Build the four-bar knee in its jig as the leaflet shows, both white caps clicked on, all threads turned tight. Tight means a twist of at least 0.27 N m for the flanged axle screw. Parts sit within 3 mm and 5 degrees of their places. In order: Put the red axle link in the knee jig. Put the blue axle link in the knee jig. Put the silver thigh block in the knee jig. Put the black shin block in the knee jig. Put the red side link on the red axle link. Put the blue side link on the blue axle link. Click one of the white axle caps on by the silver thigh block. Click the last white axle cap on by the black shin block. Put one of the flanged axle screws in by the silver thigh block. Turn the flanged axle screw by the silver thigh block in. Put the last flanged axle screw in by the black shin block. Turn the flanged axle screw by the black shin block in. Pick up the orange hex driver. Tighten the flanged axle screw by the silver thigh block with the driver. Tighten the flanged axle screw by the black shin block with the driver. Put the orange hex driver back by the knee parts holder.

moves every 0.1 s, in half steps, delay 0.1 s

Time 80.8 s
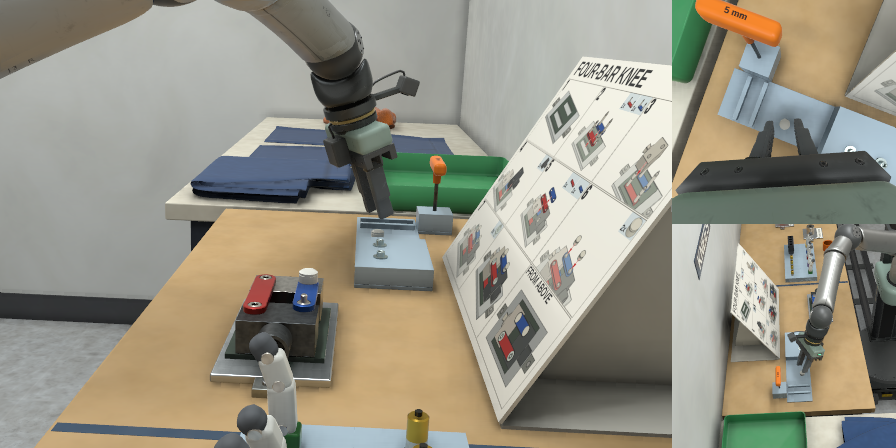C515 R517555499531594514541500409029e464478410

R502536501
R500526500
hold
R500502500
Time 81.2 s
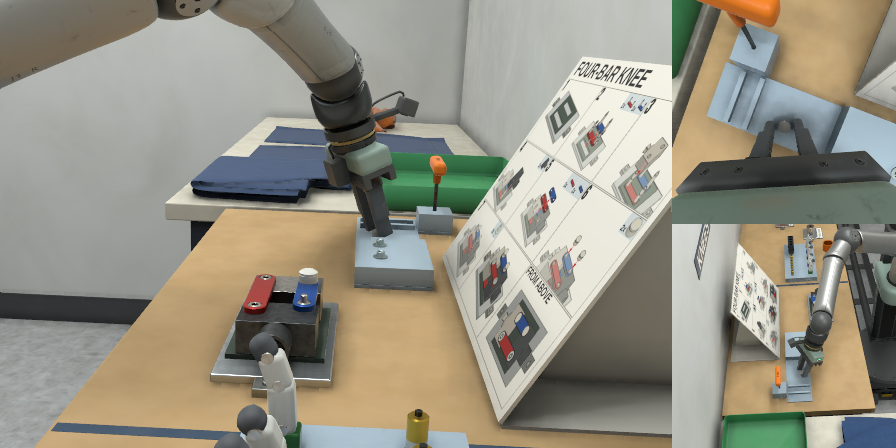C515 R517562499531594514541500409029e465481411

R501500498500500500472
hold
R500500500
hold
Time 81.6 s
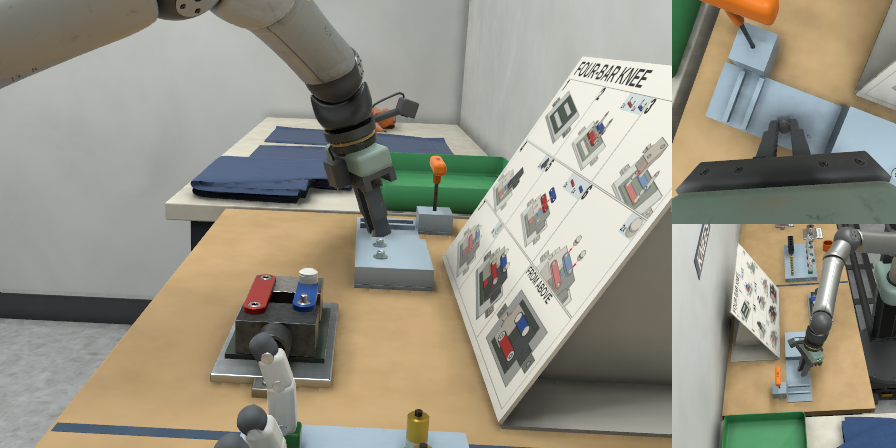C515 R517562499531594514541500409017e465481411

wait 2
R500488500
R501476498
R499458491501502498500
R495450479500504500500
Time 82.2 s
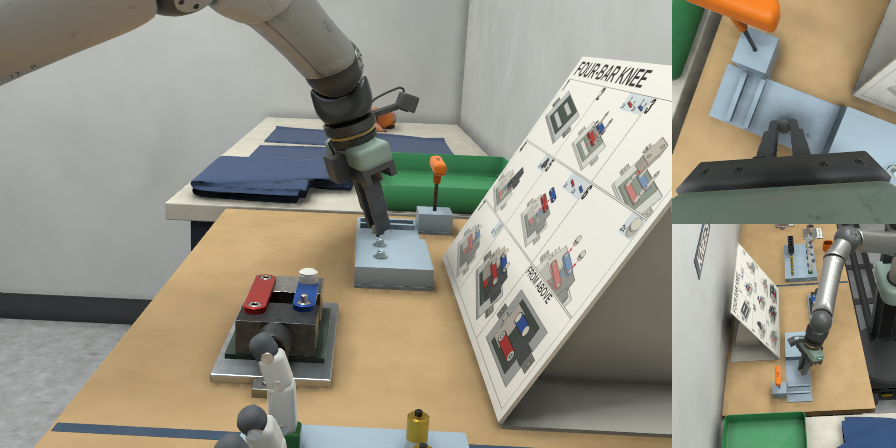C515 R517559499531594514541500409017e464480411

R486454446500508500500e493452450
R481470414500512500500
R476480397499516502500
R475488395499516502500
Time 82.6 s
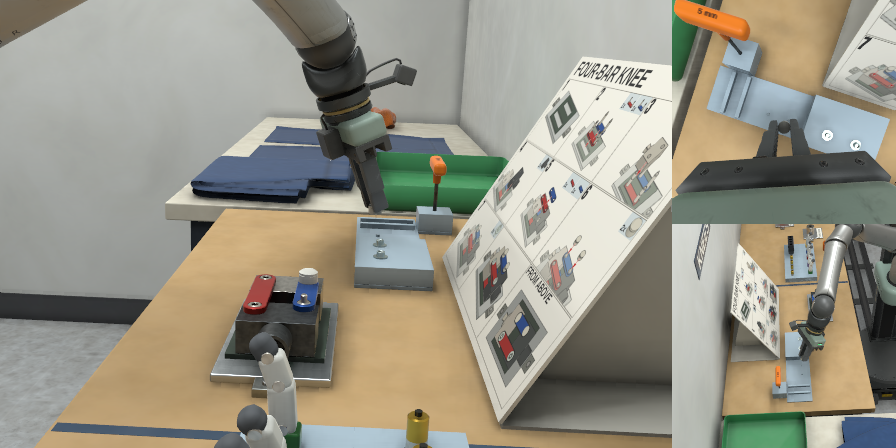C515 R514550487533594513535500406017e462469400

R476492393499516502500e469444427
R476492393499516502500e466448430
R475492395497516501500e459448438
R475490395500516500500e451450441
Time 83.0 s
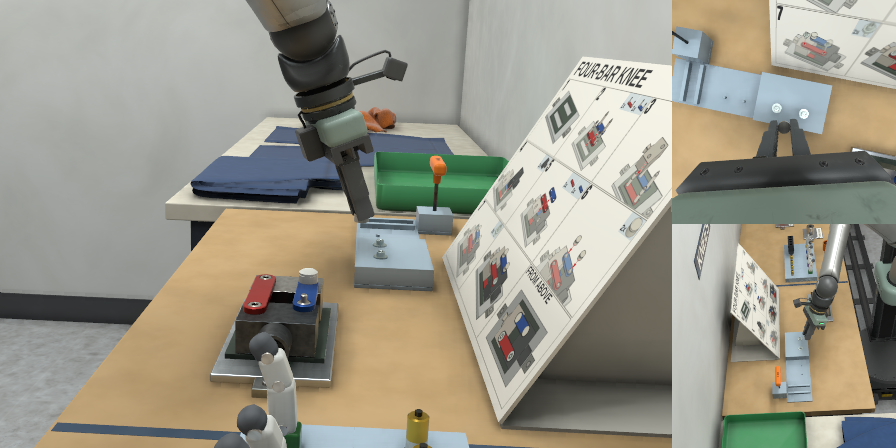C515 R509548464533594509523501403017e454455384

R475490395500516500500e446452444
R475492395499516502500e444456449
R477492395499516502500e441460453
R477492395499516502500e437462457
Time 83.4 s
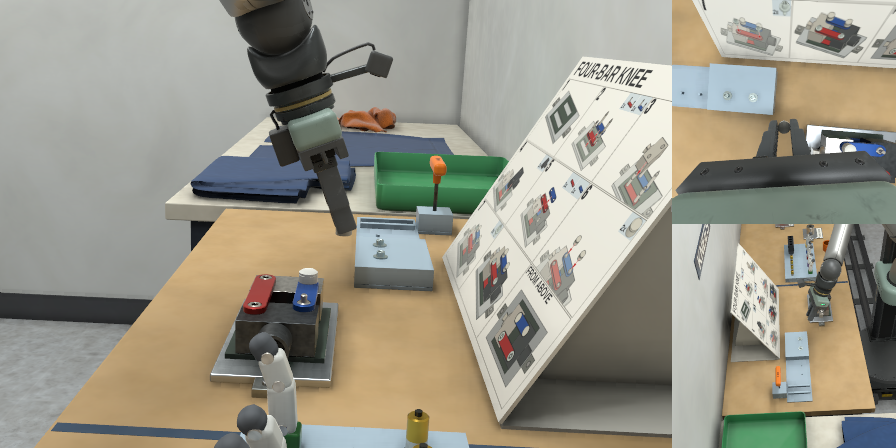C515 R504546443534594505513501401017e442444372

R475490395499516502500e432464464
R476490397500516500500e430466470
R479492407498514499500
R484496424498510499500
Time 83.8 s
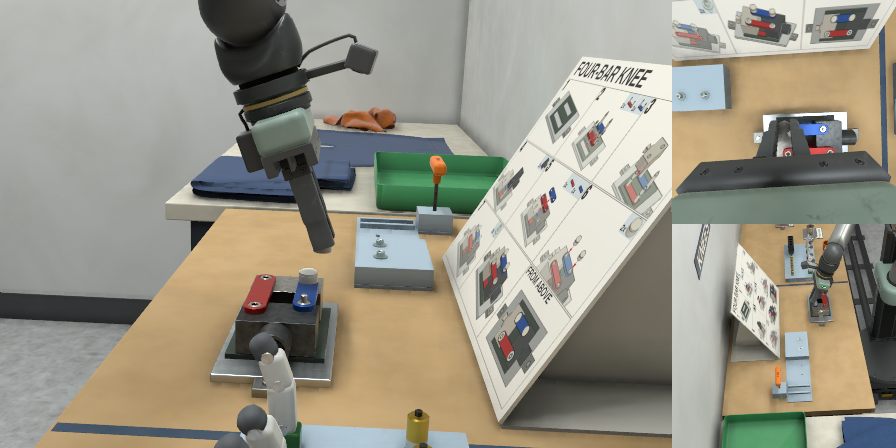C515 R498544417534594500498501400017e427436363

R488502446499508502500
R493506467
R495510483500502500500
R498510493
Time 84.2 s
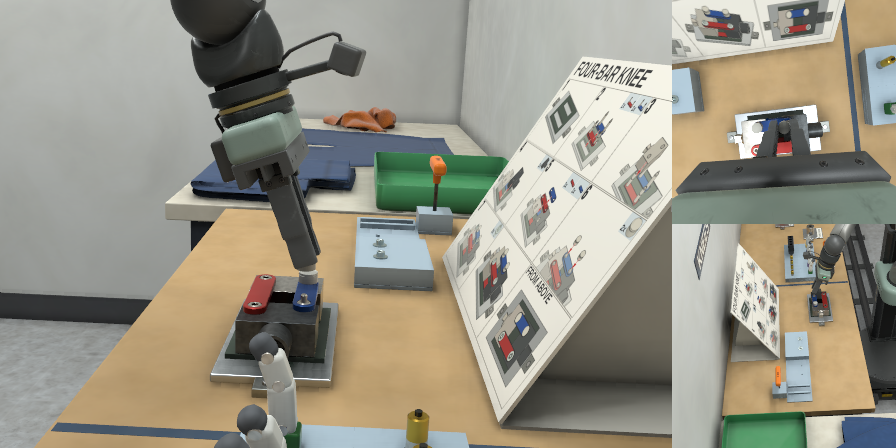C515 R495544404534594498493500400017e419433361

R501508498
hold
R500502500
hold
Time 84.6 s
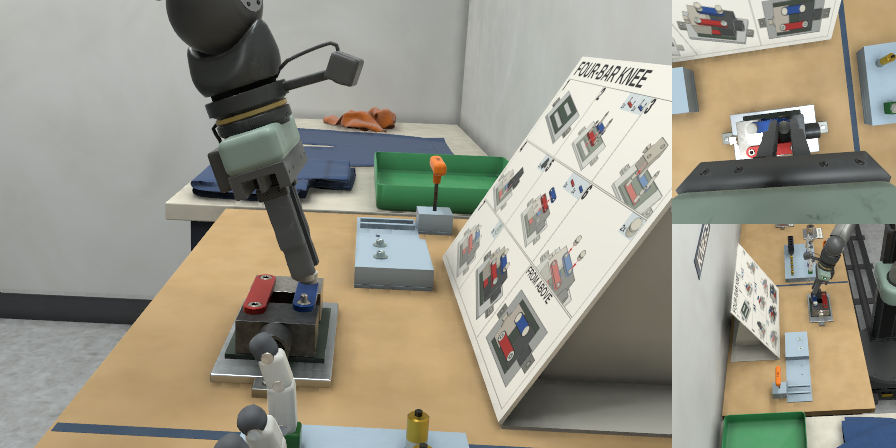C515 R495546403534594498492500400017e420433361

hold
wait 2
R500508500
R500516500
R499518502
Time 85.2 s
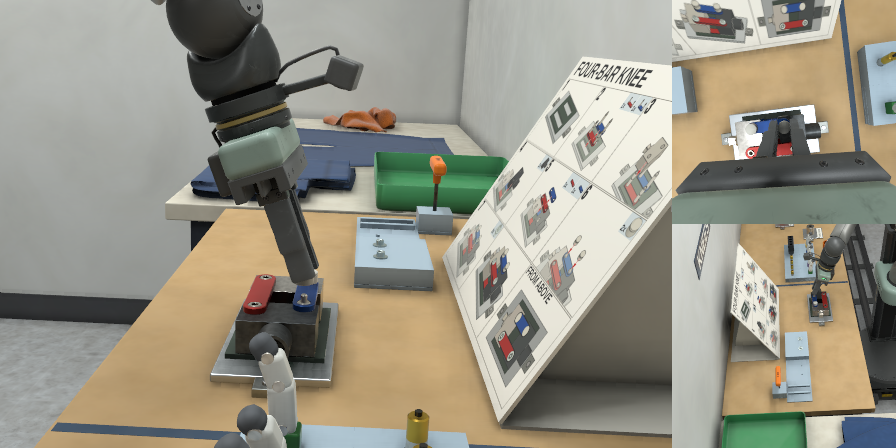C515 R495547403534594498492500400017e420433361

R500514500
R500512500
R500510500
R500508500
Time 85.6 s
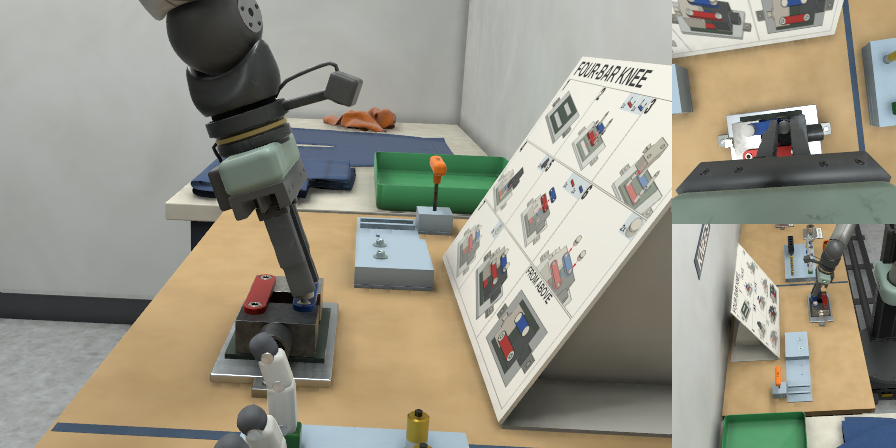C515 R495550403534594498492500400017e423434362

R500506500
hold
hold
R500508500
R500516500
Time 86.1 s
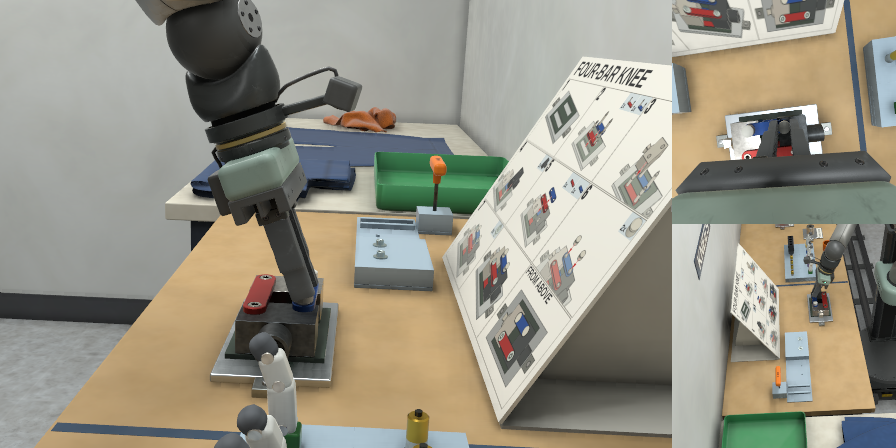C515 R495551403534594498492500400017e423434362

R500520500
R500522500
R500514500
R498504499
